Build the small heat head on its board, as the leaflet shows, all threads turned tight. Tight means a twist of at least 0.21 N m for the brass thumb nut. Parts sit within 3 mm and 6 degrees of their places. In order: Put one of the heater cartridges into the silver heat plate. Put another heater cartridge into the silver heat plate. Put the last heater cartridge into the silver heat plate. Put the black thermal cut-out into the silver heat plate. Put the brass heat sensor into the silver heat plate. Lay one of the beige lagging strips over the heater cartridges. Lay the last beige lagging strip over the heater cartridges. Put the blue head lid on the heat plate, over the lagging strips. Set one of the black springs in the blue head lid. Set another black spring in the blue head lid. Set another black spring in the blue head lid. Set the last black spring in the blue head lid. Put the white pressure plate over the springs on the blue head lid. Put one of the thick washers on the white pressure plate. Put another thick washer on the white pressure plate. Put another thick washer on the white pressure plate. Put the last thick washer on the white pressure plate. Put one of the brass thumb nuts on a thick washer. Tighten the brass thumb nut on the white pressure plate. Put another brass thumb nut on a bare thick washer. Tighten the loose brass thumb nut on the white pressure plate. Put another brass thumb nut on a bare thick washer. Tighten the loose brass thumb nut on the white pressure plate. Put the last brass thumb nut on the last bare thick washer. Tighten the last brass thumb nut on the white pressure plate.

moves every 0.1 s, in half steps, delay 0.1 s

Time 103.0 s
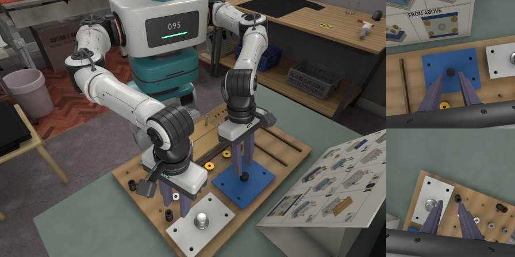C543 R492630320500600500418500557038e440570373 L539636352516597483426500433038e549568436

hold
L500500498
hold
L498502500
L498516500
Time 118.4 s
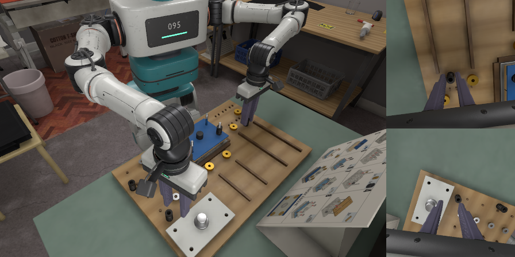C543 R492630320500600500418500557038e440569373 L553644413500600500426500433020e594568475

hold
L500498500
L498484500
L496466498
L481446494
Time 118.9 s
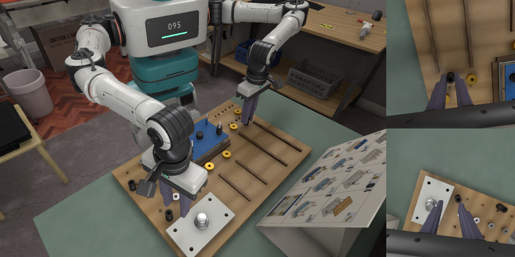C543 R492630320500600500418500557038e440569373 L553642413500600500426500433019e594568475

L461432489
L437434484e470458462
L422442480500500500500
L412454477
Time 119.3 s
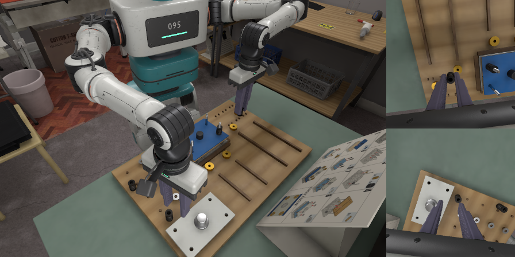C543 R492630320500600500418500557038e440569373 L542628410500600500426500433019e590561470

L406464474
L410474475
L416482477
L436490482
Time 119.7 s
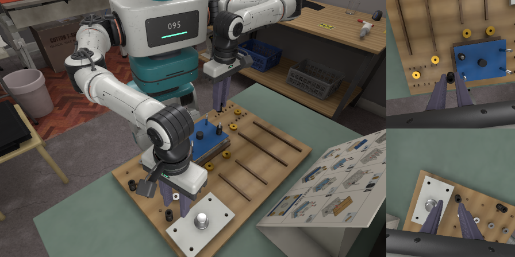C543 R492630320500600500418500557038e440569373 L522620405501600500426501433019e578555457

L457496487
L479498493
hold
hold
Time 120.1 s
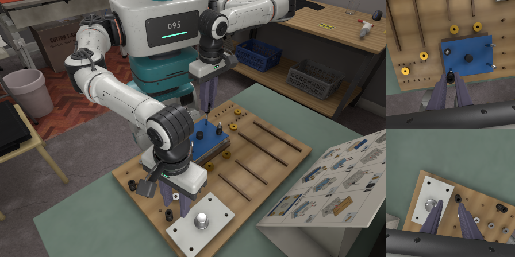C543 R492630320500600500418500557038e440569373 L514619403500600500426500433019e571554451

hold
L500508500
L500514500
L500514500
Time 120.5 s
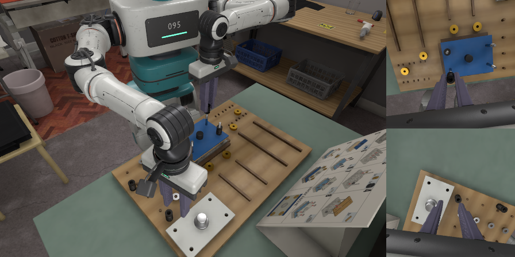C543 R492630320500600500418500557038e440569373 L514620403500600500426500433019e571554451

L500512500
L502518500
L502528500e502506500
L500540500
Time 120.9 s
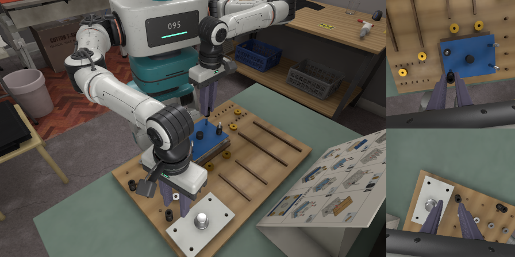C543 R492630320500600500418500557038e440569373 L514624403500600500426500433019e572556451

L498544500
L500540500
L500528500
L500514500
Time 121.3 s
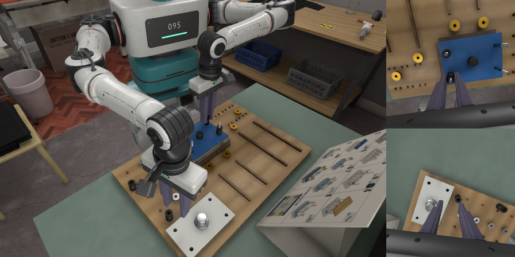C543 R492630320500600500418500557038e440570373 L514633403500600500426500433019e572560450

hold
hold
L500500500500500500511
hold
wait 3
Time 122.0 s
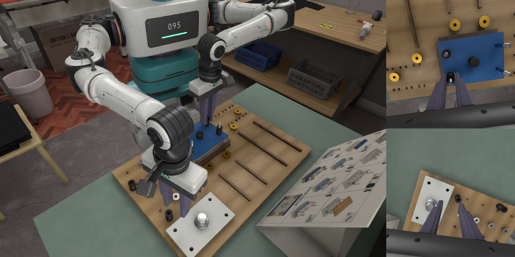C543 R492630320500600500418500557038e440570373 L514634403500600500426500433023e572561450

hold
L500496500
L500484500
R500500500500498500496 L502470500
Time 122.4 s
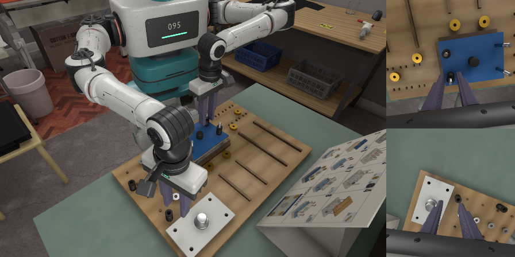C543 R492630320500600500418500557038e440570373 L514633403500600500426500433030e572560450

R498500500500484500500 L507456505
R498502502500470500500 L516450514500500500512
R496504501500464500500 L536458531
R494504501500464500500 L556470549
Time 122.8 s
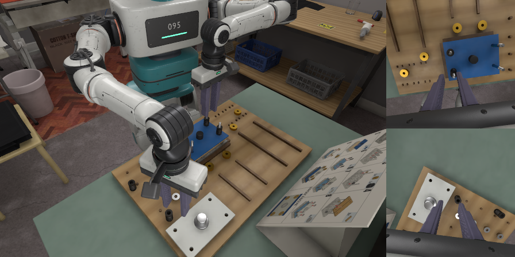C543 R491630320500600500410500543038e439570373 L517624405500600499426500433030e574556452

R492504503500464500500 L569484559
R492506503500462500500 L575498564e559500574
R490508503500462500500 L577508564e555502579
R488508502500464500500 L577512564e552514583
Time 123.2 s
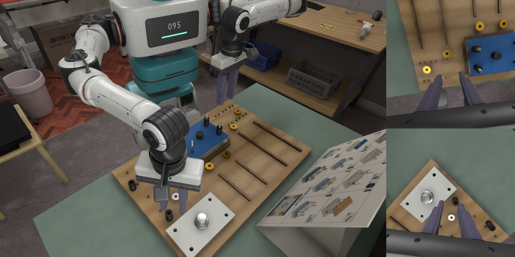C543 R490632320500600500401500516034e436570373 L532621418500600499426499433042e586555467

R490508503500464500500 L575518564e548522587
R492506503500464500500 L573522561
R492506503500464500500 L570526557
R492504501500464500500 L562526552
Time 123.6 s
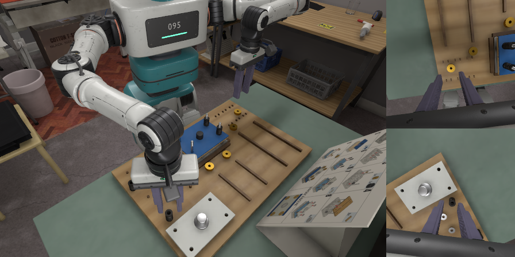C543 R487633321500600500401500488034e433571372 L549625432500600499426499433042e597560487

R494504501500464500500 L546522538
R496504501500466500500 L529516524
R498502500500480500500 L513510512
hold
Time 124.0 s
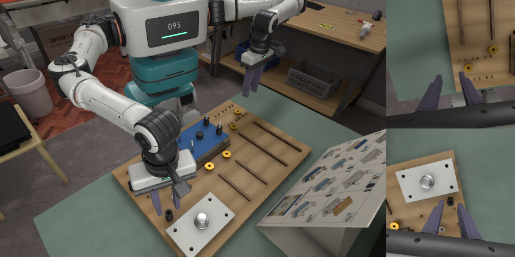C543 R486634321500600500407500462034e430572372 L558630439500600499426499433042e601564500

L500500500
hold
R500502500500498500500
R500512502500492500500
R502524502500486500500
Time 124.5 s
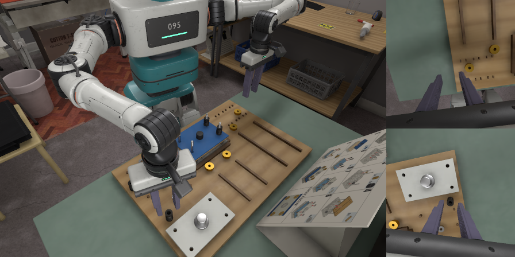C543 R486634321500600500408500462034e430572372 L558630439500600500426500433042e601565501

R502534500500488500500
R500538500500494500500
R500534500
R500524500
